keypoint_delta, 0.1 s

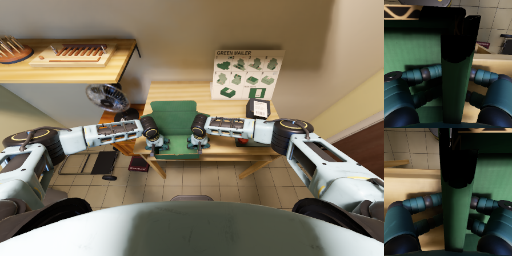R 38 670 299, 2 100 0, -100 2 -3, 7, tips 19 -8 109, 19 15 108, -19 14 108, -19 -8 109. L -185 670 290, -2 100 1, -100 -2 -3, 7, tips 19 12 108, 19 -11 108, -19 -11 108, -19 12 108. Base. Head 0 58. Camera 1525, 0 85 53, 100 0 0

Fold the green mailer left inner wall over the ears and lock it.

R499501502497499499506500499t500502499i500498499m500497499r500503498 L500499503504500499495500499t500498499i500502499m500502499r500497499 B500500500
